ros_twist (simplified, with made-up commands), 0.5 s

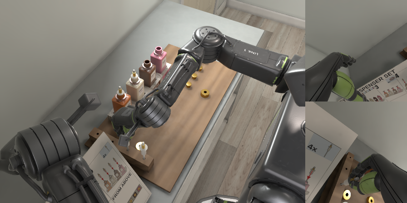R 475 94 158, 0 0 -100, 99 -12 0, 4, tips 15 36 125, 24 54 126, 6 56 127, -10 40 66, -21 39 60. L 467 355 411, 0 0 -100, -100 0 0, 96, tips 15 12 123, 21 -106 124, 4 -106 125, -13 -107 122, -28 -104 102. Base. Camera 158 455 920, 32 -54 -78, -86 -51 -1

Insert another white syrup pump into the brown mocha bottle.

right_twist: {linear: {x: 0.010, y: -0.027, z: 0.156}, angular: {x: 0.00, y: 0.00, z: 0.00}}
right_gripper: {position: 0.000}
right_thumb: {thumb_x: 0.000, thumb_y: 0.017, thumb_z: -0.007}
right_index: {index_x: -0.002, index_y: 0.000, index_z: -0.003}
right_middle: {middle_x: 0.000, middle_y: -0.006, middle_z: -0.004}
right_ring: {ring_x: 0.000, ring_y: -0.001, ring_z: -0.010}
right_little: {little_x: 0.002, little_y: 0.001, little_z: -0.008}
left_twist: {linear: {x: 0.000, y: 0.000, z: 0.000}, angular: {x: 0.00, y: 0.00, z: 0.00}}
left_gripper: {position: 0.096}
left_thumb: {thumb_x: 0.000, thumb_y: 0.000, thumb_z: 0.000}
left_index: {index_x: 0.000, index_y: 0.000, index_z: 0.000}
left_middle: {middle_x: 0.000, middle_y: 0.000, middle_z: 0.000}
left_ring: {ring_x: 0.000, ring_y: 0.000, ring_z: 0.000}
left_little: {little_x: 0.000, little_y: 0.000, little_z: 0.000}
cmd_vel: {linear: {x: 0.000, y: 0.000}, angular: {z: 0.000}}
